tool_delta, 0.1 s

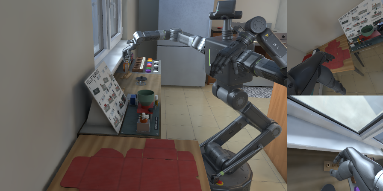R -120 472 1960, 0 100 0, -80 0 59, 11, tips 15 28 125, 15 66 125, 6 43 74, -10 41 66, -22 39 59. L 351 296 1055, 0 100 0, 96 0 28, 96, tips 15 12 123, 21 -106 124, 4 -106 125, -13 -107 122, -28 -104 102. Base. Camera 630, 1 36 93, 100 -2 0

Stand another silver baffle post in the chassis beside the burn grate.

R455548504500500501499t500500500i500499500m500500500r500500500l500500500 L500500500 B500500500
